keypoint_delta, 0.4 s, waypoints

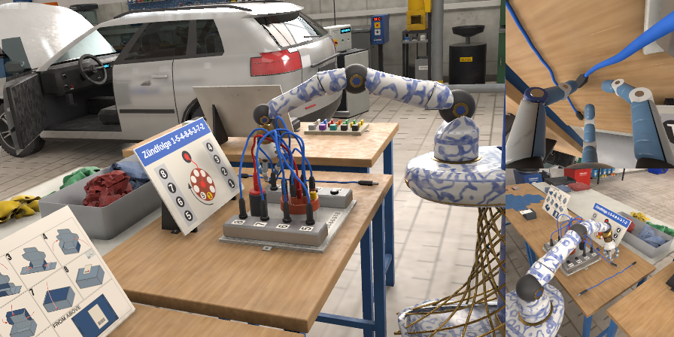R 0 616 1895, -1 94 33, -95 10 -31, 42, tips 0 -29 147, 25 14 147, -25 14 147. Base. Camera 1496, -3 30 95, 100 9 0

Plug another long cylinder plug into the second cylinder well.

R500506501506498504497499502t500500500i500500500m500500500 B500500500
